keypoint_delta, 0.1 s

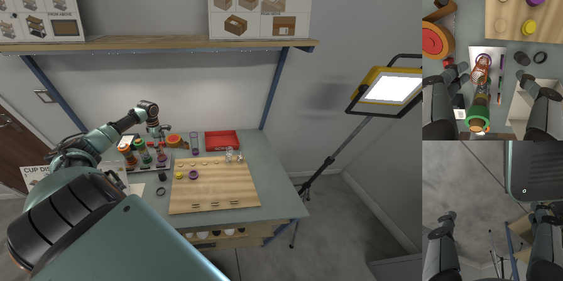R 241 1057 -224, 11 99 9, -79 4 61, 126, tips 0 -75 146, 12 74 147, -12 74 147. L -288 570 566, 0 100 0, 10 0 -99, 83, tips 0 51 145, 12 -50 146, -12 -49 147. Base. Head 35 43. Camera 1599, 0 69 73, 100 0 0

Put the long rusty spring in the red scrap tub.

R500500500i500500500 L472494523502499495499499503t500500500i500500500m500500500 E499500
